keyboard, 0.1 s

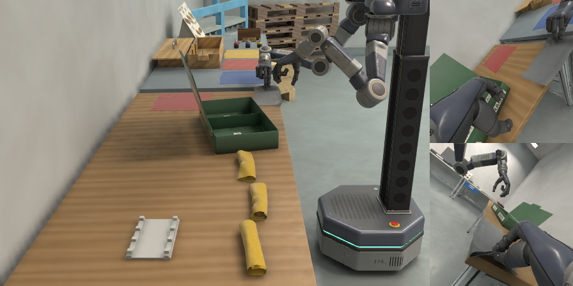R 231 670 2341, -7 83 -56, -11 -56 -82, 0, tips 15 37 126, 25 46 124, 7 50 127, -10 40 64, -21 39 57. L 272 549 1966, -8 100 4, 88 9 -47, 45, tips 15 -17 124, 24 -77 126, 7 -77 126, -10 -40 66, -21 -39 60. Base. Camera 1542, -1 38 92, 100 4 0

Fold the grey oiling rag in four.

R> r6 s3 i1 little 0 1 -1
